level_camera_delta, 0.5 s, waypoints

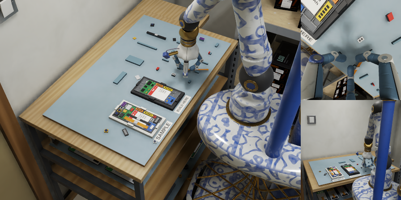R 112 1076 1135, 0 100 0, 18 0 98, 25, tips 0 -20 133, 18 10 133, -18 10 132. Base. Camera 1120, -2 74 67, 100 3 0

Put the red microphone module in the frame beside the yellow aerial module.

R550500570500606500499t500500500i500500500m500500500 B501500500
